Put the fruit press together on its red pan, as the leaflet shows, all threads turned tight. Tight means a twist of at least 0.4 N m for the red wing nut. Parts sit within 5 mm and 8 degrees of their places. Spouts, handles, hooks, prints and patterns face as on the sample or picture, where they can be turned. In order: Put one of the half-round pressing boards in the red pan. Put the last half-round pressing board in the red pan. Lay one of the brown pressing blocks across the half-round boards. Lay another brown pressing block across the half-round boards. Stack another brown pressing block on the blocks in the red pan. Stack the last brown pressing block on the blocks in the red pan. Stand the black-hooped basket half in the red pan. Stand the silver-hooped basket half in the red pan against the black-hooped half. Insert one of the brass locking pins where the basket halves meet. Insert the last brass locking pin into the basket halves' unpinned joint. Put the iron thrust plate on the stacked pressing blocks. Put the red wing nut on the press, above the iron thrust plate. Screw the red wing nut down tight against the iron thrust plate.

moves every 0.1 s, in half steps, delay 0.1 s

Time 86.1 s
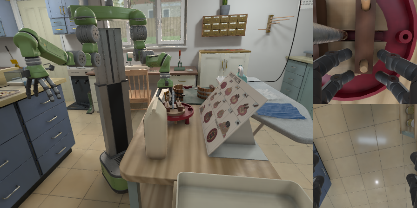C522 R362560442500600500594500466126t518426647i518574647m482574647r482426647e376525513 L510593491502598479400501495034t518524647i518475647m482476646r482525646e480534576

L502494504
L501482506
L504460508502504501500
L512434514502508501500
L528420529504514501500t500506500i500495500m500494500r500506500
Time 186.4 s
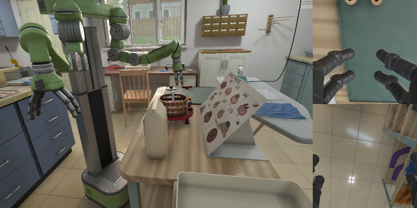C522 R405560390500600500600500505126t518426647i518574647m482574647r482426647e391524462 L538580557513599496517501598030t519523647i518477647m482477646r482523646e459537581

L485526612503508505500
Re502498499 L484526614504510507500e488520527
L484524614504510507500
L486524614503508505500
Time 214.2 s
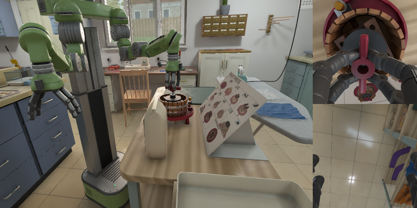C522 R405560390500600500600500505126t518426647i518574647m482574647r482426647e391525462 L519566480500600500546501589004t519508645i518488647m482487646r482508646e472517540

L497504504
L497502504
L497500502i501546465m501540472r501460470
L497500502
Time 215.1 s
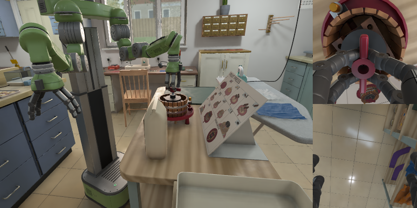C522 R405560390500600500600500505126t518426647i518574647m482574647r482426647e391525461 L520567481499600500555501584004t519508645i518488647m482488646r482508646e472518540

L497500502500596500500
L495500503500606500500
L495500503499610498500
L495500503499612498500
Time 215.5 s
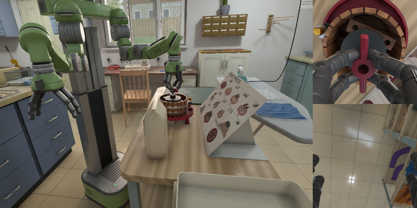C522 R405561390500600500600500505126t518426647i518574647m482574647r482426647e391525461 L520567480499600500597501526004t519508645i518488647m482488646r482508646e473522540

L493500504499614498500
L494500506500614500500
L494500506500612500500
L494500506498612501500
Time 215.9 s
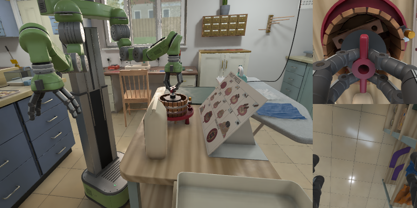C522 R405561390500600500600500505126t518426647i518574647m482574647r482426647e391525462 L520567480500600500586500450004t519508645i518488647m482488645r482508646e473526539

L495498507498612501500e502508499
L495498507498610501500
L497498506500592500500
L498498508500570500500
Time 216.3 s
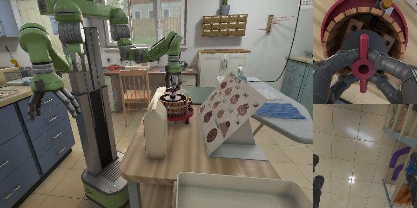C522 R405561390500600500600500505126t518426647i518574647m482574647r482426647e391525462 L519567480500600500536500407004t519508645i518488647m482488645r482508647e473527538

L498498508498540501500
hold
hold
hold
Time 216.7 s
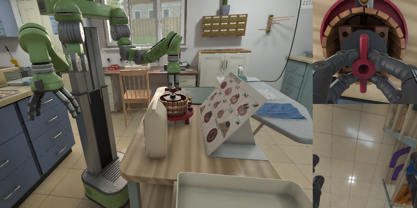C522 R405561390500600500600500505126t518426647i518574647m482574647r482426647e391525462 L519567480500600500504500400004t519508645i518488647m482488645r482508647e473529538

L498496505500500500500
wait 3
L498498505t499481490i501531483m501526486r501473485
Lt500497498i500506498m500505498r500495498
Lt500501500i500499500m500499500r500501500
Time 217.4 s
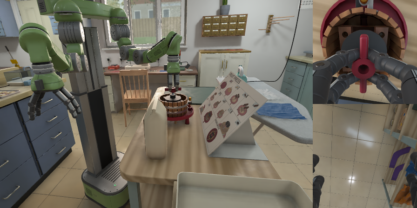C522 R405561390500600500600500505126t518426647i518574647m482574647r482426647e391525462 L519567480500600500504500400004t519508645i518488647m482488646r482508647e473529538

L498498505t500501500i500499500m500499500r500501500
Lt500501500i500498500m500498500r500501500
Lt500502500i500498500m500498500r500501500
Lt500508500i500492500m500492500r500510499
Lt499510500i500491499m500489500r500512499
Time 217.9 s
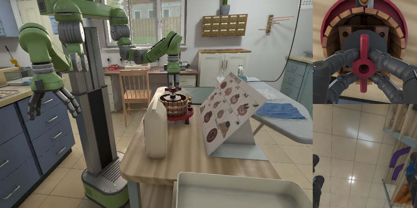C522 R405560390500600500600500505126t518426647i518574647m482574647r482426647e391525462 L519567480500600500504500400009t519512646i518486647m482486646r482511647e473528538

Lt499510500i500491499m500488500r500512498
Lt500503501i500497500m500496501r500505500
Li500501500m500502500r500500501
Lm500505501r500498501
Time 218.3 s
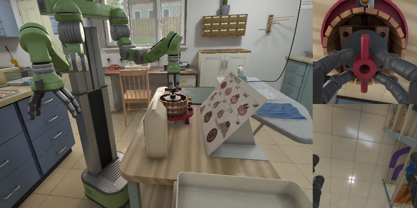C522 R405560390500600500600500505126t518426647i518574647m482574647r482426647e391525462 L519567480500600500504500400029t518522646i518477646m482475646r482523646e473528538

Lt500499500
Lm500502500
hold
L498492505
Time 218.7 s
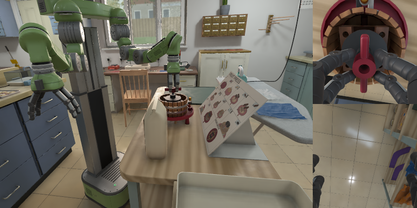C522 R405560390500600500600500505126t518426647i518574647m482574647r482426647e391525462 L519567480500600500504500400025t519521647i518479646m482479647r482521647e473528538

L498474505
L496460497
L490458478
L485470465
